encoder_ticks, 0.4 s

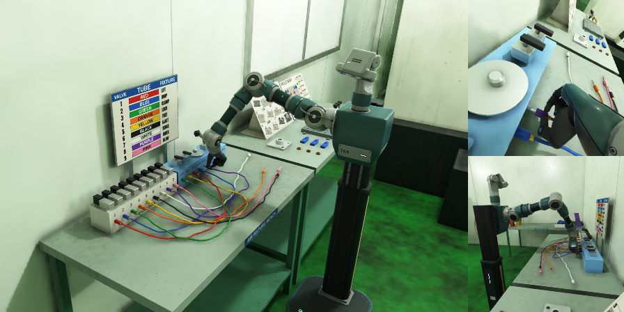R joints 25 109 -77 92 -88 67 -4, 139 -663 48, 14 -23 -96, -99 6 -16, 3, tips 18 32 108, 18 56 109, 7 44 63, -11 43 57, -22 42 52. Torso joints 747. Base. Camera 1697 375 979, -79 -46 -42, -52 85 4
2332,3291,1177,3092,1049,2805,2004,3,18,32,108,18,56,109,7,44,63,-11,43,57,-22,42,52,747,0,0,2048

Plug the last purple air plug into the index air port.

2331,3273,1177,3030,1065,2807,1955,0,20,49,95,22,38,96,7,45,62,-11,44,56,-22,42,51,747,0,0,2048
